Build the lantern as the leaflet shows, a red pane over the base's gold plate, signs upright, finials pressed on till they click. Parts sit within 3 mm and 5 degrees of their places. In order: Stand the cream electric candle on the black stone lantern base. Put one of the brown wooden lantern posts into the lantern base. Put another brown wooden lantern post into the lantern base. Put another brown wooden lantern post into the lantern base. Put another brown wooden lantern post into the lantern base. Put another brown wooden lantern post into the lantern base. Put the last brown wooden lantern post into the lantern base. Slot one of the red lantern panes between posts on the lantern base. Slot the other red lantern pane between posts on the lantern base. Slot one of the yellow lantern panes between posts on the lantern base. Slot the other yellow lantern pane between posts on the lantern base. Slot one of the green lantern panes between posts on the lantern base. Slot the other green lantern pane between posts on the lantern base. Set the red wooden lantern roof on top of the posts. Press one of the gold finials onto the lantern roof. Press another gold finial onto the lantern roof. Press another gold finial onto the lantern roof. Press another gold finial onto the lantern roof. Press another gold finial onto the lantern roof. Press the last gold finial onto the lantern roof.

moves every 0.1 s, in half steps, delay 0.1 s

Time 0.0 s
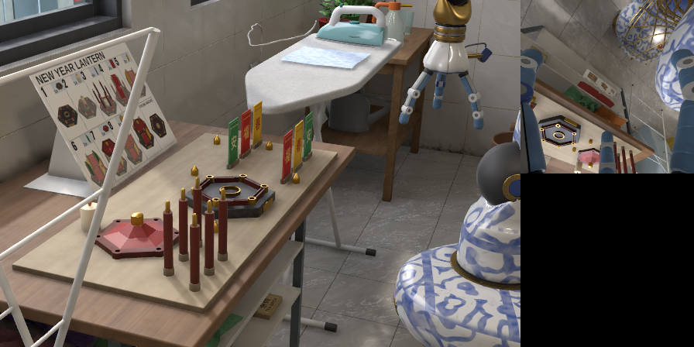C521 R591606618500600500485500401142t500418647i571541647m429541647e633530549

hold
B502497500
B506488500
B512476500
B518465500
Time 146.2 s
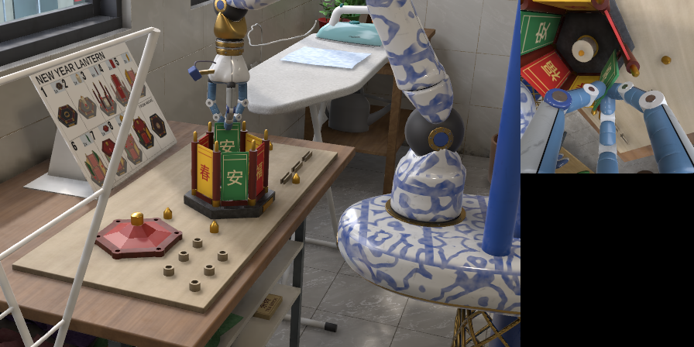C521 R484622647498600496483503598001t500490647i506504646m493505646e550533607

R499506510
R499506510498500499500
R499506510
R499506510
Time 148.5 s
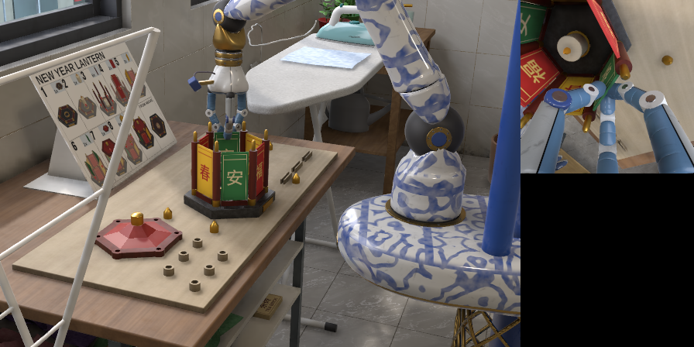C521 R484629651499600495483505598001t500490647i505504646m493504645e546535610

R501478498
R501478496
R502480492
R502484486
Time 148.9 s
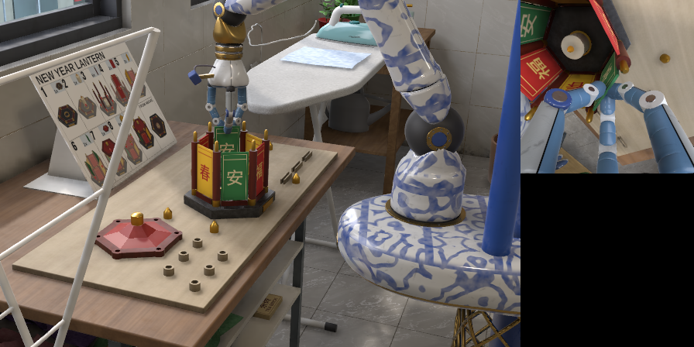C521 R484624650499600495483505598001t500490647i505504646m493504645e548534609

R502486484
R502486484
R503490488
R502494492
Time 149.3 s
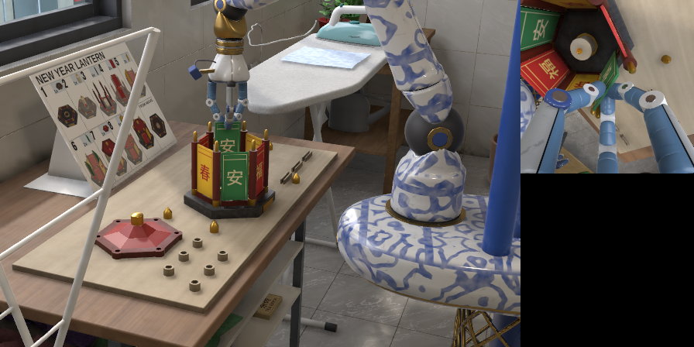C521 R484622647499600495483505598001t500490647i505504646m493504645e550533608

hold
hold
hold
R499500502
R498502506
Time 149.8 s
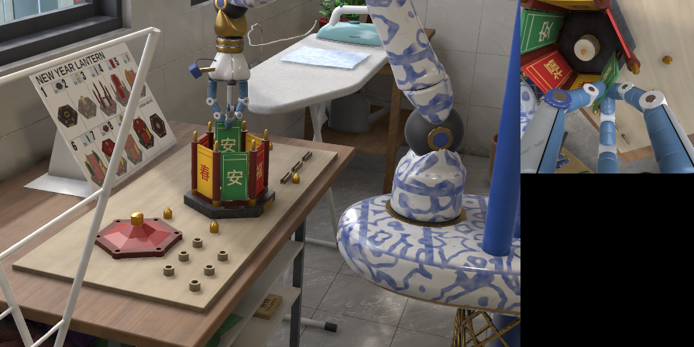C521 R484621646499600495483505598001t500490647i505504646m493504645e550533608

R498504508
R497506510
R497506510
R497506510500502500500
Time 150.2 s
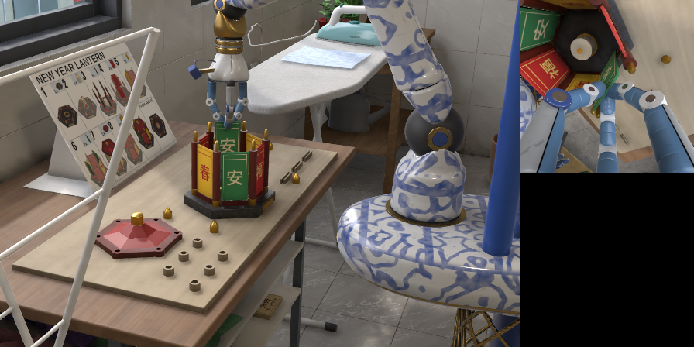C521 R484622648499600494483505598001t500490647i505504646m493504645e549534609

R500504508
R499504510
R498506508
R499508504
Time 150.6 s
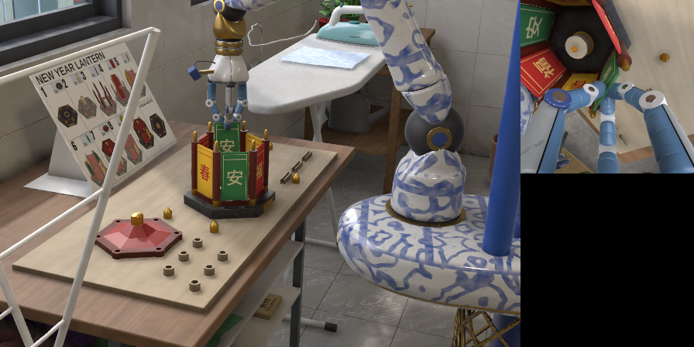C521 R483623650499600494484505598001t500490647i505504646m493504645e548534609

R500510500
R501510498
R500512500
R500512500
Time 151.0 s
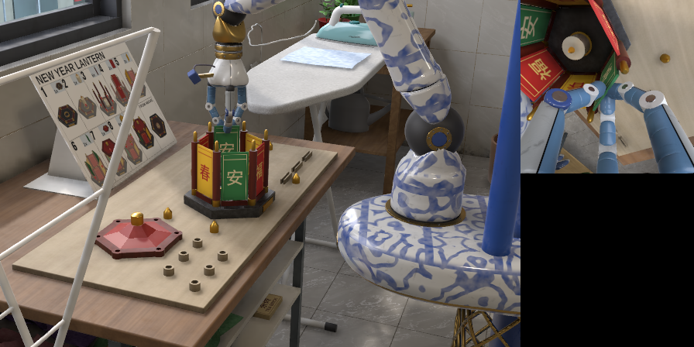C521 R483626650499600495484505598001t500490647i505504646m493504645e547535609

R500510500
R499510502
R499510502
R499512502
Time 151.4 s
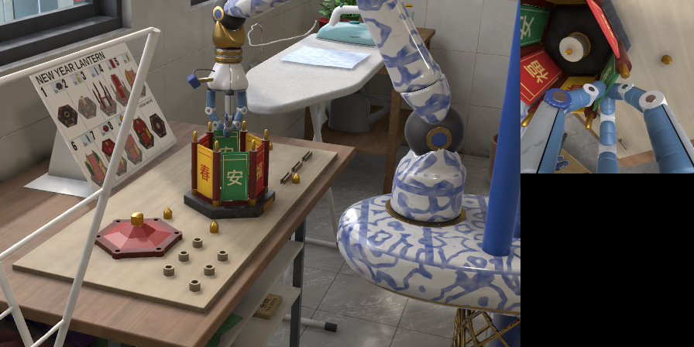C521 R483628650499600495484505599001t500490647i505504646m493504645e546535610

R502508501
hold
R500502500
hold
hold
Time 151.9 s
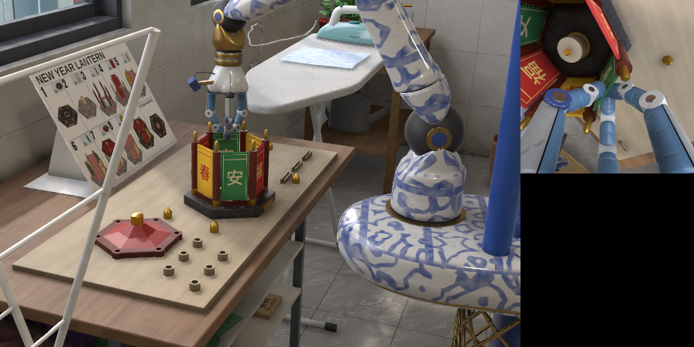C521 R483629650499600495484505598002t500489647i506505646m493505645e546535610

R500500500
hold
hold
hold
R500500500
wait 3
Rt500505497i496497497m504497497
Rt500501499i499499499m501499499
Rt500499500i501500500m499500500
Rt500499500i502501500m498501500
Rt500498500i502501500m497501500
Rt500498500i503501500m497501500
Rt500494499i507503500m494503500
Rt500495500m495503501
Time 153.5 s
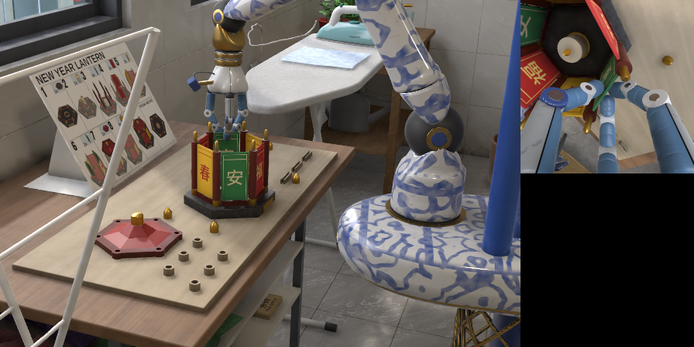C521 R483629650499600495484505598010t500485647i510506646m489507645e546535610

Ri505503501m496502501
hold
Ri502501501
Rm499501500
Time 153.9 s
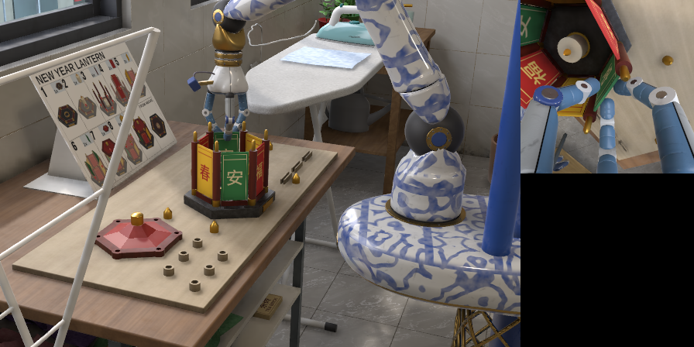C521 R483629650499600495484505598019t500482647i515509646m486508646e546535610

hold
hold
R500478500t500497500i503501500m497502501
R501456498499498502500t500492500i508504500m492504501
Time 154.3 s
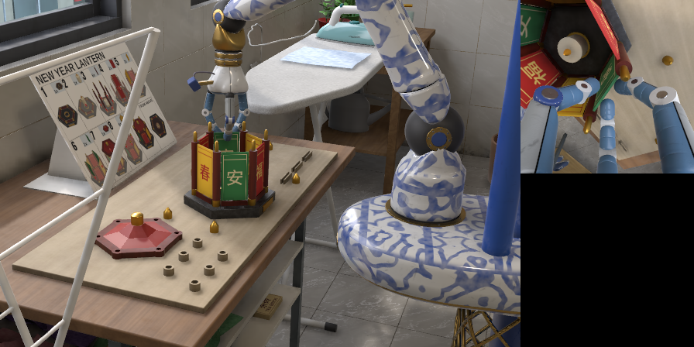C521 R483629650499600495484505598020t500482647i515509647m485509646e546535610

R497438479501488502500t500492500m492504500
R491434456502476501500
R477440432502468501500
R464456418502464501500
